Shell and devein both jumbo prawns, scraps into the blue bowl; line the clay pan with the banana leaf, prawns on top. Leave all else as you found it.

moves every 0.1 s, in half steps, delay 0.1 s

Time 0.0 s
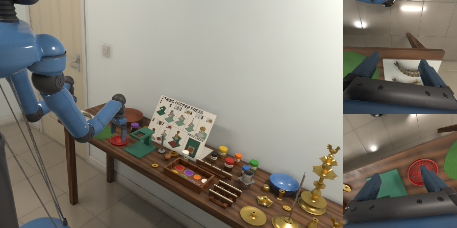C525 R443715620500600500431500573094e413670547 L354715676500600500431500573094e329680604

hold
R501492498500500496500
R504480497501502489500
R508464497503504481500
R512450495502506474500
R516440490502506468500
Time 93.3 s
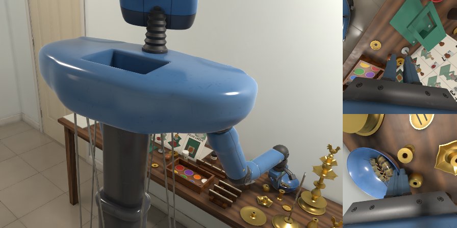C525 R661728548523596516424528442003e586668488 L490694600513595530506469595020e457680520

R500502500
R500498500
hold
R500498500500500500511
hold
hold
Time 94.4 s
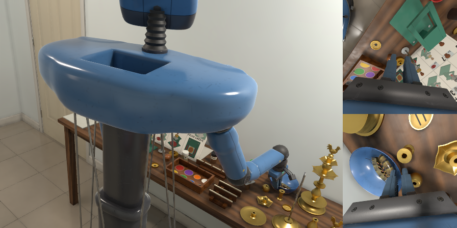C525 R660724547523596516424528442014e585669487 L490694600513595530506469595020e457680520

R464424482500500500536
R449420477
R438424476
R436430476
R442434478
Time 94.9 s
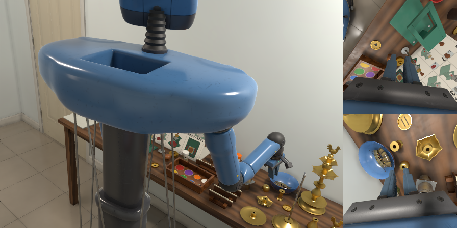C525 R646704541523596516424528442034e576674482 L490693600513595530506469595020e457680520

R453448482
R468466489
R485484495
hold
R500500500
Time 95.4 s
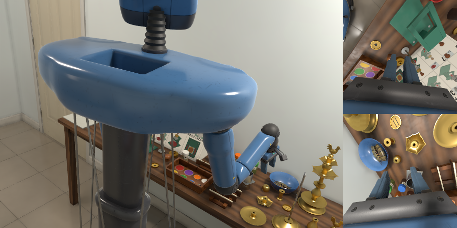C525 R639696539523596516424528442050e573675480 L490693600513595530506469595020e457680520

hold
hold
hold
hold
hold
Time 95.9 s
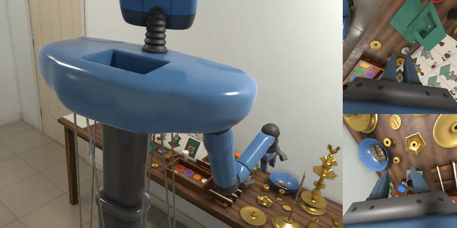C525 R639696539523596516424528442050e573675481 L490693600513595530506469595020e457680520

hold
hold
hold
hold
hold
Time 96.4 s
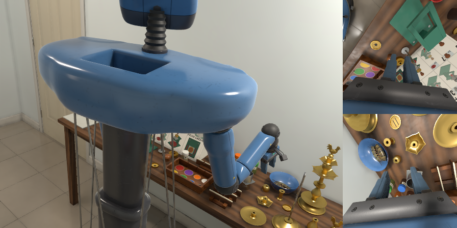C525 R639696539523596516424528442050e573675481 L490693600513595530506469595020e457680520

done
